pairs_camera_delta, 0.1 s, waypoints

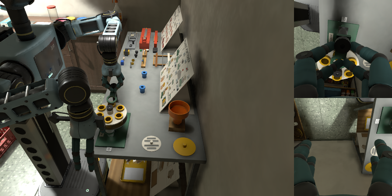R -164 142 585, 0 77 64, 6 -64 77, 112, tips 19 -66 131, 19 66 131, -19 66 131, -19 -66 131. L -157 -50 939, -1 77 64, 100 -4 6, 23, tips 18 19 131, 19 -20 131, -19 -6 127, -19 6 127. Base. Camera 1631, 0 -77 -64

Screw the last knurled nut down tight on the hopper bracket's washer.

R: position x=+0 y=-1 z=+0 rotation rx=-0.2 ry=-0.3 rz=-0.1 thumb thumb_x=+0 thumb_y=+0 thumb_z=+0 index index_x=+0 index_y=+0 index_z=+0 middle middle_x=+0 middle_y=+0 middle_z=+0 ring ring_x=+0 ring_y=+0 ring_z=+0 | L: position x=-8 y=+0 z=+0 rotation rx=-0.1 ry=+19.2 rz=+16.1 grip=-14 thumb thumb_x=+0 thumb_y=-13 thumb_z=-4 index index_x=+0 index_y=+21 index_z=-8 middle middle_x=+0 middle_y=+7 middle_z=-3 ring ring_x=+0 ring_y=-6 ring_z=-3 | base forward=+0 left=-1 turn_left=+0.0
